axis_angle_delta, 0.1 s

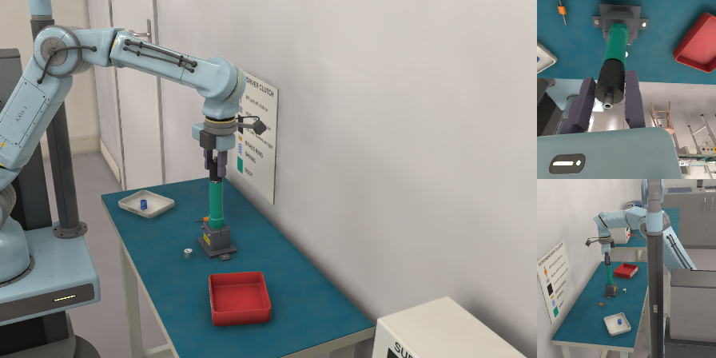R 317 470 201, -1 0 -100, 97 26 -1, 37. Base. Camera 1323 72 669, -81 42 -41, 44 90 3

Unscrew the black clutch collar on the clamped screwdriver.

position: 0.0 -0.7 0.0; rotation: -0.02 -0.01 -1.00 27.1
base: 0.0 0.0 0.0
